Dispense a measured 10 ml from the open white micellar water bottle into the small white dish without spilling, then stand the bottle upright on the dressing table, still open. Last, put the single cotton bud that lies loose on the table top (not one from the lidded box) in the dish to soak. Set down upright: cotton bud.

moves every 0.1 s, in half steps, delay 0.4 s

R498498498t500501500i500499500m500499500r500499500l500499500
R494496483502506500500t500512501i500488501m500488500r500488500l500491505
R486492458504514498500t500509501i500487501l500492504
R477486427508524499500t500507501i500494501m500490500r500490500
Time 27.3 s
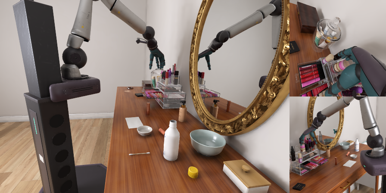C515 R519517509500600500559500581096t515488623i521606624m504606625r487607622l472604602e435421457

R467480404512530499500t500504500i500497500l501496502
R463478386514538497500t500510501i500496500m500499500
R458478375516542498500t500503500i500498500m500499500l500501500
R457476369516544498500t500511501i500496501m500496500
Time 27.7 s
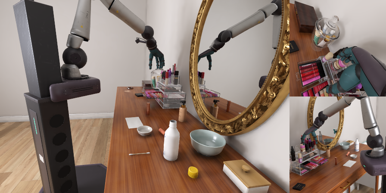C515 R517516504500600502564498577082t515498624i521594626m504595625r488595622l472594607e431419454

R455476369516544500500t500497500i500501500m500499500
R457478369514544499500t500496499
R459484369514544499500t500494499
R465488370516544500500
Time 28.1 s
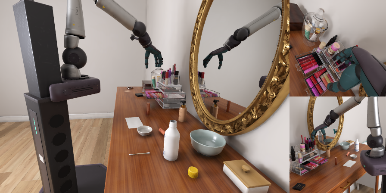C515 R511512483503599511581490558072t515505625i521591626m504592625r488593622l473593608e416416446

R471494370516544500500
R477498371516544500500
R483504372514544499500
R487510372514544499500
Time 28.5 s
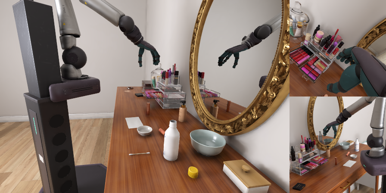C515 R504509460508598519593485534075t515501624i521592626m504592625r488593622l473593608e401417442

R491514374514546497500
R495518375516546498500
R498522377516546498500
R503524376514544499500
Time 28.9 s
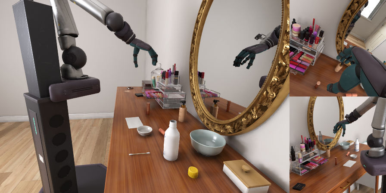C515 R501509438515595526598483506076t515501624i521592626m504592625r488593622l473593608e396417443

R504528378514544499500
R507530376514544499500
R509532376516546498500
R508534378516546498500
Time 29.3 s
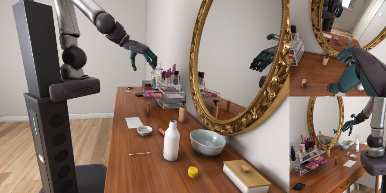C515 R501512417524592530596482477076t515501624i521592626m504592625r488593622l473593608e405416444

R510534378514546497500
R510534380514544497500
R510536380514544499500
R510536380516546498500
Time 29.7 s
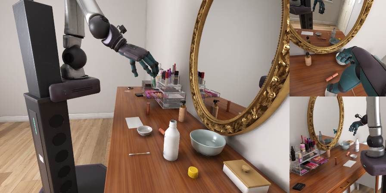C515 R503519392534589531584486448076t515501624i521592626m504592625r488593622l473593608e424417443

R510534380516546498500e579540450
R510532384514544497500e568540449
R509530392514542499500
R507528406512536499500
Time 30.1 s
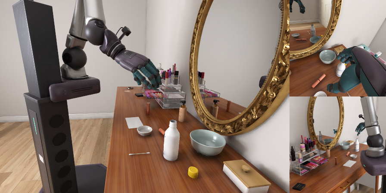C515 R505524374542586529569491428076t515501624i521592626m504592625r488593622l473593608e443423436

R506522422510530499500
R503514448506520499500
R501506474
hold
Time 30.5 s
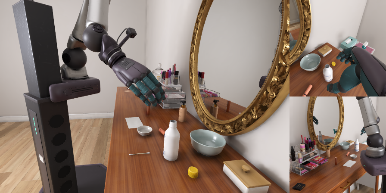C515 R507529354550583526549498413076t515501624i521592626m504592625r488593622l473593608e454430428

hold
hold
hold
hold
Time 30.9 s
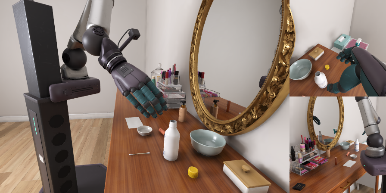C515 R508531347552582524541500409076t515501624i521592626m504592625r488593622l473593608e457433424

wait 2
R483498506
R469498509
R461498510
R463498508500502500500
R475498506
hold
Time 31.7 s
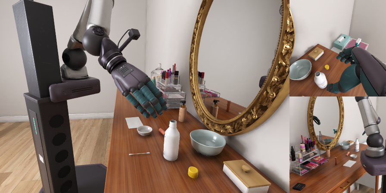C515 R506531348552582523541500409076t515501624i521592626m504592625r488593622l473593608e456432425

hold
hold
R487500505
R477500506
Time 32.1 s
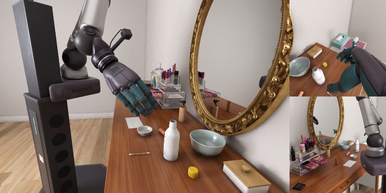C515 R501531349553582523540500408076t515501624i521592626m504592625r488593622l473593608e454431425

R469498507
R471498507
hold
R492500503
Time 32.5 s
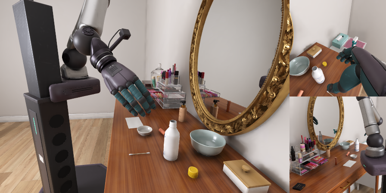C515 R499531349553582523540500408076t515501624i521592626m504592625r488593622l473593608e454430425

hold
R498500502
hold
R500500502500500498500
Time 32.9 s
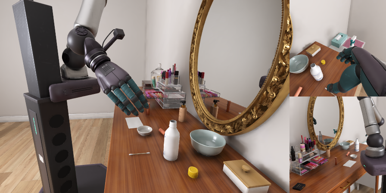C515 R496531350553582523540500408076t515501624i521592626m504592625r488593622l473593608e452429425

R502504502501502492500
R502512504503506486500
R503518506506512479500
R505524509507514473500
R507530511507516469500
R507532511507518467500
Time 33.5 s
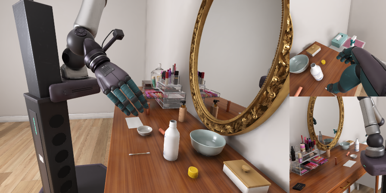C515 R496532350555580523540499408076t515501624i521592626m504592625r488593622l473593608e453430424

R507534511510520465500
R507534511510520463500
R507534511508520463500
R507534513508520463500
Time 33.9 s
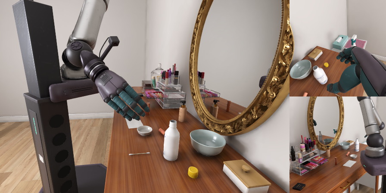C515 R497536351569569521532498405076t515501624i521592626m504592625r488593622l473593608e457435419

R509536513508518463500
R513540511510518463500
R517548510508516465500
R525558509507512467500e525584434
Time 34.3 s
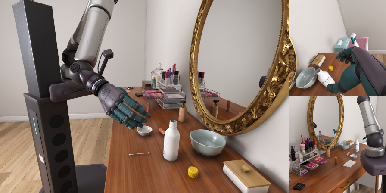C515 R500541353584551515519497402076t515501624i521592626m504592625r488593622l473593608e464443411

R531568507505506468500e499584409
R536568506503502472500e478584399
R532560503502502478500e474576415
R526546503502500482500e482562440
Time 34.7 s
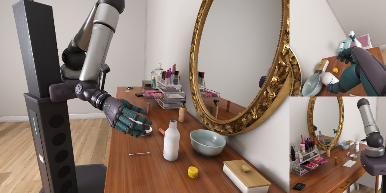C515 R503548354595531508509499400076t515501624i521592626m504592625r488593622l473593608e470456402

R516528504501500490500e488540465
Re495520485
hold
hold
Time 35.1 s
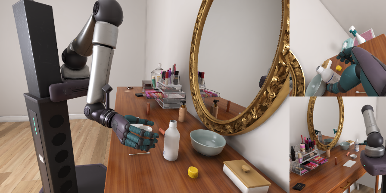C515 R509560355599514507507500400076t515501624i521592626m504592625r488593622l473593608e467469387

R520504502t500505500i500495500m500495500r500495500l500495501e491502491
R540510502i500490500r500490500e484508482
R556514504t500505500i500496500m500495500r500496500l500495501e477512474
R560516504t500505500i500496500m500495500r500495500l499499499e479516474
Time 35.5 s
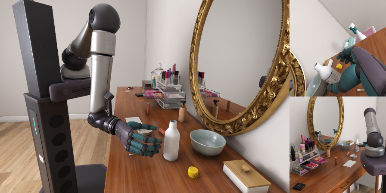C515 R510561355599512507507500400076t515501624i521592626m504592625r488593622l473593608e466472385

R552514503t500505500i500498500m500495500l499501499e482518476
R540510502t500501500i500501500m500499500l499502498e486516482
R524504502t500506500i500497500m500498500e491510489
Rt500501500i500500499m500499500l499503498
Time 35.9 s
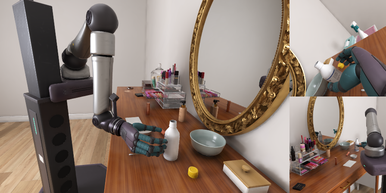C515 R517563355599512507507500400064t515506624i521585626m504587625r488586622l474584611e463473382

Rt500508500i500496500m500497500l499501499
Rt500504500i500496500m500495500r500495500l500495500
Rt500504500i500495500m500495500l500494500
Rt500497500i500495500m500495500r500495500l500494500
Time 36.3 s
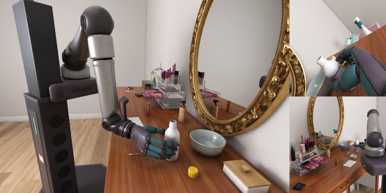C515 R524565356599512507507500400056t515512624i521583626m504583625r488583622l473584609e461475379

Rt500497500i500495500m500495500r500495500l500494500
Ri500495500m500495500r500495500l500494500
Ri500495500m500495500r500494500l500494500
Ri500495500m500494500r500494500l500495500
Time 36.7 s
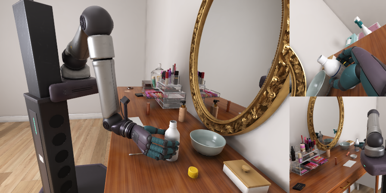C515 R524565356599512507507500400047t515516624i521578625m504578625r488579622l472580609e461475379

Ri500495500m500494500r500494500l500495500
Ri500495500m500499500r500499500l500495500
Ri500494500l500495500
Rt500508499i500498499m500498499r500498499
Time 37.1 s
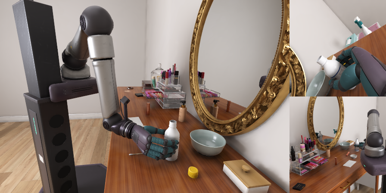C515 R524565356599512507507500400045t515512625i521572625m504572626r488573622l472572609e461475379

Rt501517498i500494498m500494498
Rt501525496i500490497m500493498r500497499
Rt501525496i499488497m500493498r500497499
Rt501525496i499486497m500491498l500498500
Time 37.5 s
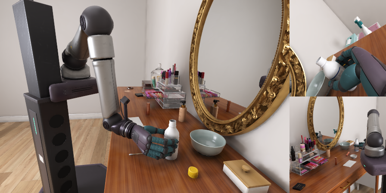C515 R524565356599512507507500400044t515510625i521568626m504570626r488570622l472566609e461475379

hold
Ri500485496
Rt500525495l501499500
hold
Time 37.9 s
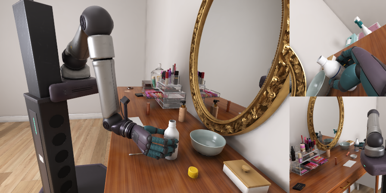C515 R524565356599512507507500400039t516514624i521568625m504569625r487569621l472565609e461475379

hold
R494482501
R492464501
R488446501
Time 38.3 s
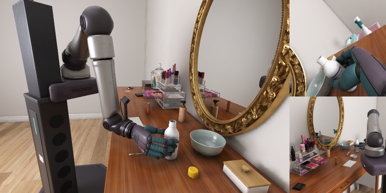C515 R524565356599512507507500400039t516514624i521568626m504568626r487569621l472564609e461475379

R488442501
R490456501
hold
hold
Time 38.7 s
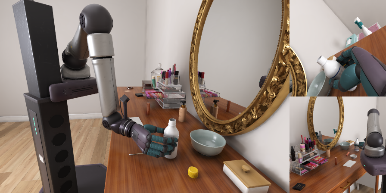C515 R524562356599513507507500400039t516514624i521568626m504568626r487569621l472564609e460470380

Rt499525495l500499500
hold
hold
R493496505498496502500
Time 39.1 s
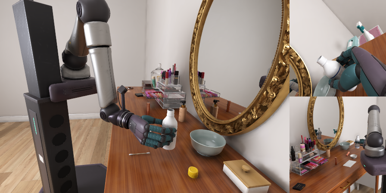C515 R522555356599513507507500400039t516514624i521568626m504568626r487569621l472564609e458465382

R487496511496490504500e505492509
R478494518495484506500e514488520
R472494523495480508500e523486528
R465492527495476508500e523486530
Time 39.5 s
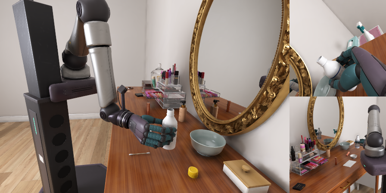C515 R522555356599512507507500400039t515514624i521568626m504568626r487569621l472564609e458465382

R463492528493472509500e516486524
R456492534491470513500e514484525
R452492535488468517500e517482530
R450492541488468523500e513474533
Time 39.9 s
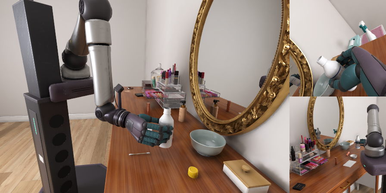C515 R518555359597516516516498401039t515514624i521568626m504568626r487569621l472564609e461463386

R450492541485470527500e507468535
R449494543483472530500e500460536
R449494543481476532500
R453494544481478532500
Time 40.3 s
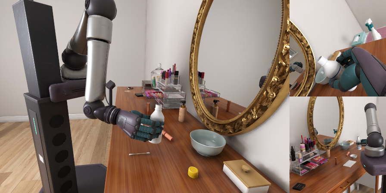C515 R510554365591526532534495406039t515514624i521568626m504568626r487569621l472564609e464459391

R456496542480480534500
R458498538480482534500
R462502534478484534500
R469506531478486534500
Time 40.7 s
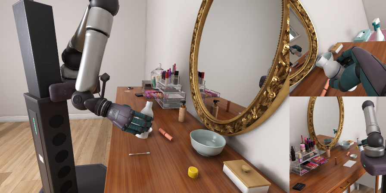C515 R501554373578546542550493414039t515514624i521568626m504568626r487569621l472564609e464452398

R473510525478488534500
R480514520479492532500
R486518515479494530500
R493524511479498530500
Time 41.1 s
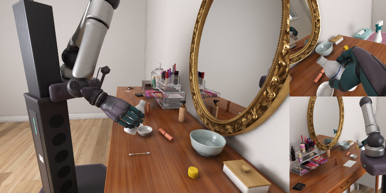C515 R494555379563565543560494420039t515514624i521568626m504568626r487569621l472564609e463444408

R497526506479498528500
R500526504479500526500
R500522502482500522500
R500518502484500518500t502527495m501490497l501498500
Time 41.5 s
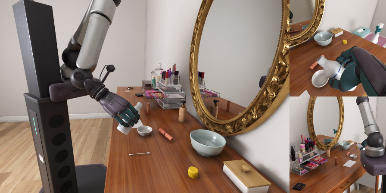C515 R490558382546581536565497424039t515514624i521568626m504568626r487569621l472564609e464441417

R500516502486500515500
R500512502491500513500
R500510502493500509500
R500504500495500506500
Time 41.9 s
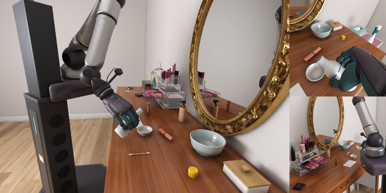C515 R489563382533591526566497425039t515514624i521568626m504568626r487569621l472564609e468441425

hold
hold
hold
hold
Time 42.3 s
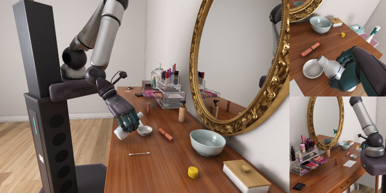C515 R489566382527594521566498425039t516514624i521568626m504568626r487569621l472563610e470441428

hold
hold
hold
hold
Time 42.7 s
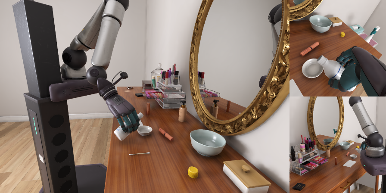C515 R489566382526594520566498425039t516514624i521568626m504568626r487569621l472563610e470442428

R498500502498500502500
R500502502498502504500
R500506502495502508500
R500508500493500511500
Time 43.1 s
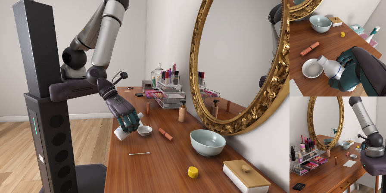C515 R489566382526594520566498425039t516514624i521568626m504568626r487569621l472563610e470441428

R498510500489500513500e508504525
R500510502488500515500
R498510502488500515500
R500510502488500515500
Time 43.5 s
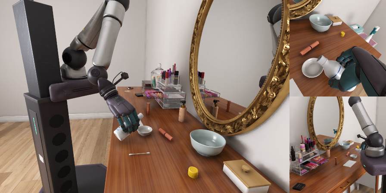C515 R489567382524595518565498424039t516514624i521568626m504568626r487569621l472563610e471442431

R500510502489500513500
R500508502489500513500
R500504500491500511500
R500502500493500509500
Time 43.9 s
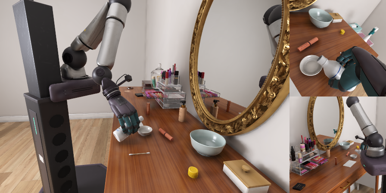C515 R489569382515598512566499425039t516514624i521568626m504568626r487569621l472563610e472443436

R500500500495500506500
R498500500496500504500
hold
hold
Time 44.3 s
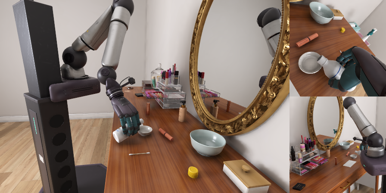C515 R489571382508600506566499425039t516514624i521568626m504568626r487569621l472563610e474445442

hold
R500498502
hold
hold
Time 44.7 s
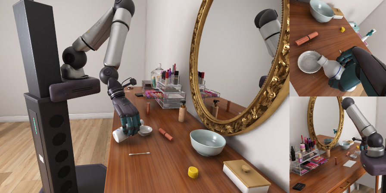C515 R489571382506600503566499425039t516514624i521568626m504568626r487569621l472563610e475445443

R498498500500500502500
hold
hold
hold
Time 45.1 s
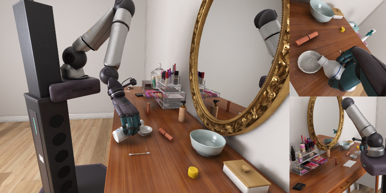C515 R489571382506600503566499425039t516514624i521568626m504568626r487569621l473563610e475445444

hold
hold
R500498500500500498500
R500498500502500496500
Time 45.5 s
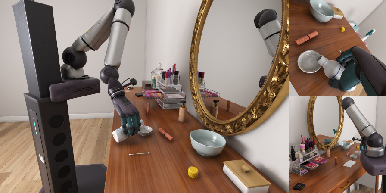C515 R489571382505600503566499425039t516514624i521568626m504568626r487569621l473563610e475445444

R498496500505500492500
R496494500507500491500
R496492500509500487500
R496490500511500487500e484488460
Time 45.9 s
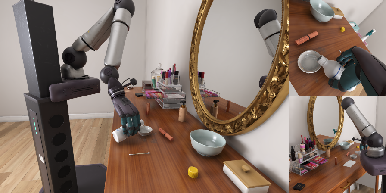C515 R489571382505600503566499425039t516514624i521568626m504568626r487569621l473563610e475445443

R498492500509500489500e484488462
R498492500507500491500e489492473
Re493496485
hold
